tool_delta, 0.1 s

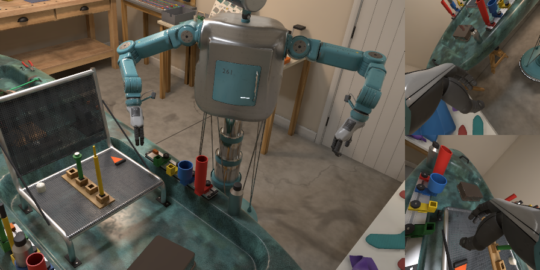R -205 911 1314, 2 100 0, 16 0 -99, 50, tips 15 14 124, 24 79 125, 6 79 125. L 595 820 1191, 24 95 19, 75 -31 59, 40, tips 15 -19 124, 24 -74 125, 6 -74 126. Base. Camera 1066, 4 55 83, 100 -6 0

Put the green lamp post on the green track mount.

R452518486500500516501t500500500i500500500m500500500 L500500500500500500499t500499500i500500500m500501500 B500500500
